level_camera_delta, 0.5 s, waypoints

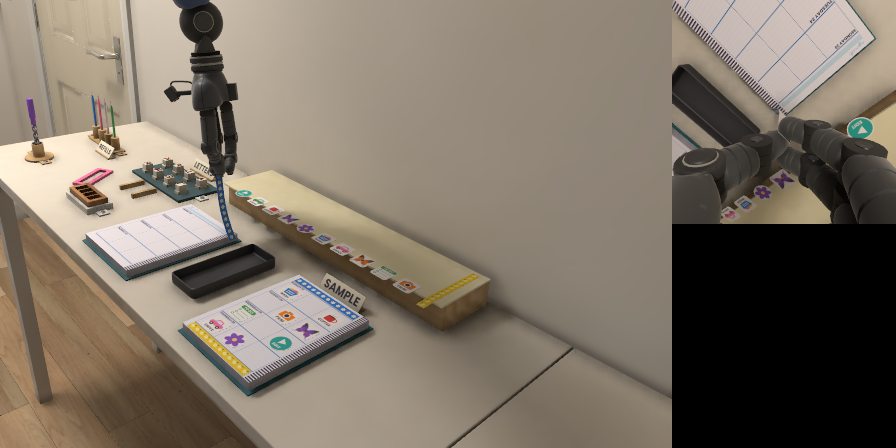R -201 429 1101, 12 98 -13, 9 12 99, 0, tips 0 -9 177, 15 5 178, -15 4 178. Camera 530, 2 44 90, 100 -5 0

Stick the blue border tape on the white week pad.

R479501522500500500501t500503499i500498500m500499499
